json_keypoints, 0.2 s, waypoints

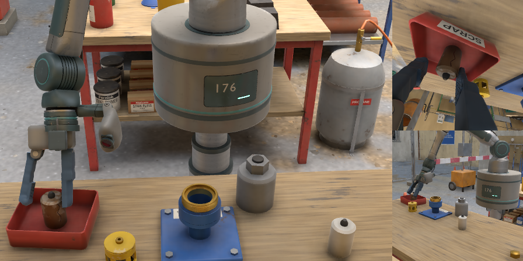R 475 -455 65, 53 -12 -84, 22 98 0, 61. Camera 1311 -430 721, -82 24 -53, 28 96 0
{"arm": {"points": [411.7, -440.6, 165.8, 466.2, -494.0, 64.7, 483.7, -415.2, 64.7]}}

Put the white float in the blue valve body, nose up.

{"arm": {"points": [411.6, -440.3, 166.1, 466.0, -493.6, 64.9, 483.5, -414.8, 65.0]}}
